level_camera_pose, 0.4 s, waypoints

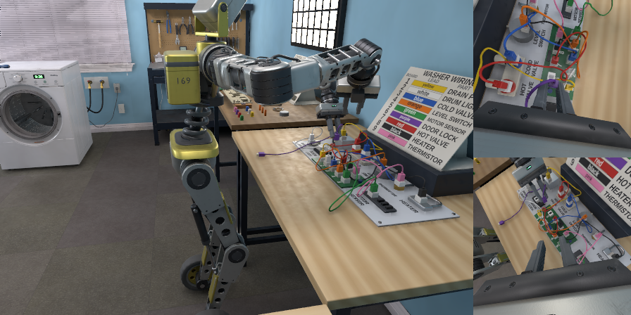R 349 246 971, 13 81 57, 97 0 -22, 28. L 382 404 1199, 10 82 -56, -98 -1 -19, 17. Base. Camera 515, 0 39 92, 100 0 0
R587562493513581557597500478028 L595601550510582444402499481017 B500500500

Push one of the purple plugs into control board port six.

L594611552510582444402500482000
